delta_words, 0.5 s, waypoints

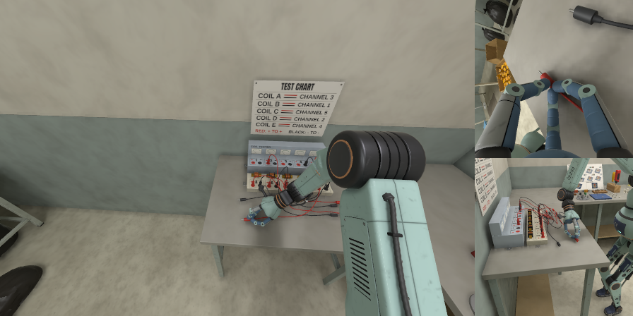R 67 674 359, -68 74 -6, 73 68 6, 4, tips 0 -15 146, 7 2 143, -7 2 143. Base. Camera 691, 0 66 75, 100 0 0

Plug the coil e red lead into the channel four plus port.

R right 12 up 85 away 15 tipaway 1 ccw 1 tipright 4 close 4t500501500i490499495m510499495 B500500500
